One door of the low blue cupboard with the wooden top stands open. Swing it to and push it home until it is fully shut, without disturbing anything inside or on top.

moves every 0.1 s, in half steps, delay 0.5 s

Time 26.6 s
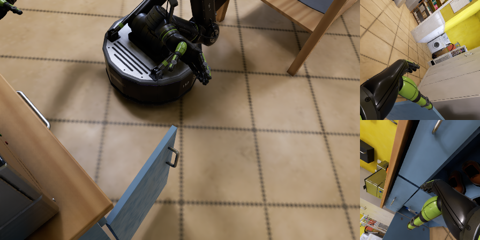C560 R368677440563489423423499437096t515488623i521606624m504606625r487607622l472604602e375664561 L521665385499503400403474500096t515512623i521394624m504394625r487393622l472396602e543703470

hold
L501504492505504491500
L499512478511508481500
L499518472514512473500
L499518472513514469500
L501518473513516469500
L501516473513516471500
L501516473513516471500
L501516475511516470500
L501516475509518469500
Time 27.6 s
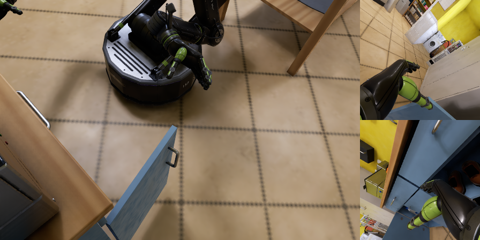C560 R368677440563489423423499437096t515488623i521606624m504606625r487607622l472604602e375664561 L521668381493511401401490506096t515512623i521394624m504394625r487393622l472396602e548702468

L501516475509520469500
L502516475506520470500e554462485
L502516475506520472500e552458485
L502514475506520472500
L502514475504520472500
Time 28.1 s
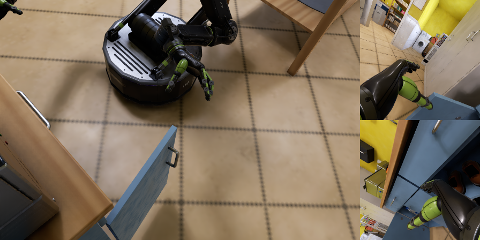C560 R368677440563489423423499437096t515488623i521606624m504606625r487607622l472604602e375664561 L520674374484526405404517521096t515512623i521394624m504394625r487393622l472396602e560696465

L502516475502522471500
L502516475502522471500
L500516477502522471500
L500516477501524473500
L501518475499524474500
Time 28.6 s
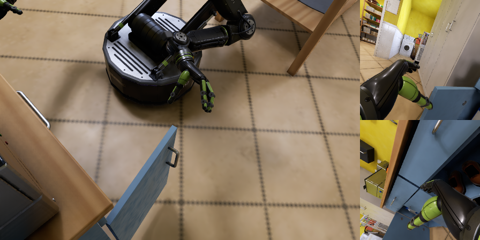C560 R368677440563489423423499437096t515488623i521606624m504606625r487607622l472604602e375664561 L521679367475537411418541540096t515512623i521394624m504394625r487393622l472396602e574686461

L501516473499524474500
L501516475497524473500
L501516475496524475500
L499518472496524475500
L498518471494526475500
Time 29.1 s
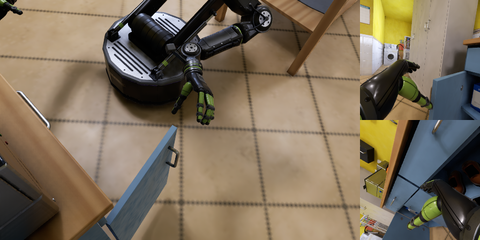C560 R368677440563489423423499437096t515488623i521606624m504606625r487607622l472604602e375664561 L521684360467546418443560556096t515512623i521394624m504394625r487393622l472396602e584673457

L496518471492526476500
L496520471491526478500
L494520468491526478500e495488473
L494522468491526478500
L493522466491526478500
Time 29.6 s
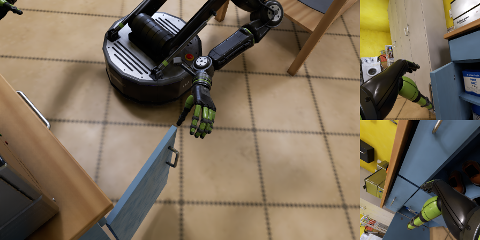C560 R368677440563489423423499437096t515488623i521606624m504606625r487607622l472604602e375664561 L520690352461553425474573564096t515512623i521394624m504394625r487393622l472396602e589663452

L491524465490526480500
L488524464488526481500
L488524464486526480500
L491516471490520486500
L496504488496510494500
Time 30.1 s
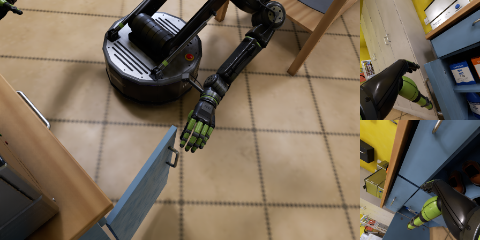C560 R368677440563489423423499437096t515488623i521606624m504606625r487607622l472604602e375664561 L519696344454556431507580560096t515512623i521394624m504394625r487393622l472396602e588659445

hold
hold
hold
hold
hold
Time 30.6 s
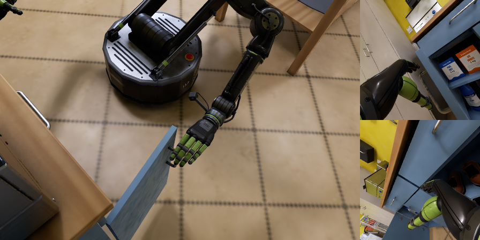C560 R368677440563489423423499437096t515488623i521606624m504606625r487607622l472604602e375664561 L516702335449557436533582547096t515512623i521394624m504394625r487393622l472396602e581653429

L499496502
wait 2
L495498502
L483498513
L470498523
L459498532501500498500
